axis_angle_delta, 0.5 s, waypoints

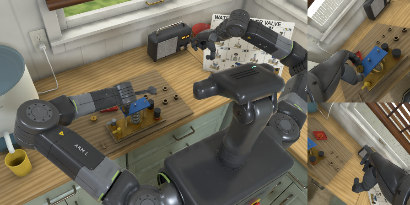R 458 -291 304, 0 0 -100, 98 21 0, 31, tips 16 15 107, 16 78 108, 6 44 74, -10 40 66, -21 39 60. L 466 57 151, -1 -1 -100, -97 25 1, 32, tips 15 -23 124, 24 -70 126, 6 -70 125, -10 -40 60, -22 -41 54. Base. Camera -178 337 994, 55 -36 -75, -50 -87 5

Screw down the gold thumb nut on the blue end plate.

right position: 0.0 -0.1 -0.1; gripper: 3.1; thumb: 0.0 0.1 0.0; index: 0.0 -0.1 0.0; middle: 0.0 0.0 0.0; ring: 0.0 0.0 -0.1; little: 0.0 0.0 0.0
left position: 0.1 -0.2 0.0; rotation: 0.01 0.00 1.00 63.0; gripper: 2.8; thumb: 0.0 -0.4 0.1; index: 0.0 0.5 0.0; middle: 0.1 0.4 0.1; ring: 0.0 0.0 0.7; little: 0.1 0.2 0.6
base: 0.0 0.0 0.0
